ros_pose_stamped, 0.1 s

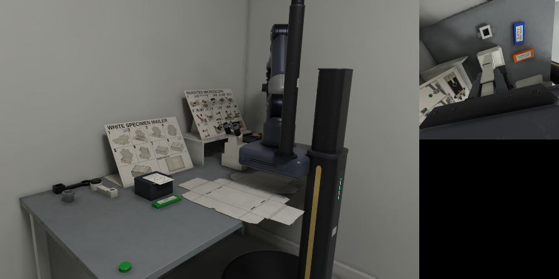R 340 -391 1088, 0 0 -100, -100 2 0, 24. Base. Camera -572 1160 1265, 65 -72 -22, -74 -67 2
pose: {position: {x: 0.3399, y: -0.3912, z: 1.0881}, orientation: {x: 0.701, y: -0.713, z: -0.001, w: 0.001}}
gripper: {position: 0.0239}
base: {forward: 0.0000, left: 0.0000, turn_left: 0.000}

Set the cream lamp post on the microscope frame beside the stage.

pose: {position: {x: 0.3413, y: -0.3738, z: 1.0776}, orientation: {x: 0.701, y: -0.713, z: 0.002, w: 0.004}}
gripper: {position: 0.0189}
base: {forward: -0.0001, left: 0.0000, turn_left: 0.000}
